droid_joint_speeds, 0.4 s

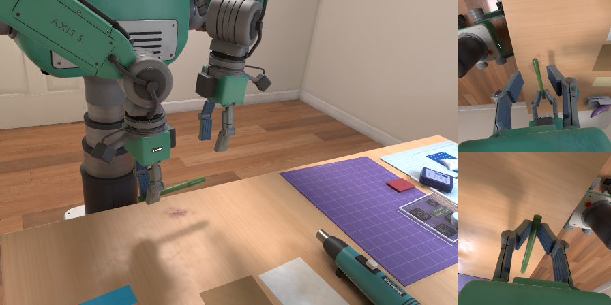R joints 119 17 51 111 -71 -52 -11, 432 -94 826, 1 5 -100, -100 0 -1, 11. L joints 136 3 43 106 -39 -45 -30, 434 37 907, 0 -9 -100, 100 -1 0, 40. Torso joints 228. Camera 916 -345 1213, -66 58 -47, 61 78 11

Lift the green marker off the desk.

[0.13, 0.06, 0.10, 0.00, 0.16, -0.15, -0.09, 1.00, 0.00, 0.00, 0.00, 0.00, 0.00, 0.00, 0.00, 0.66, -0.001]
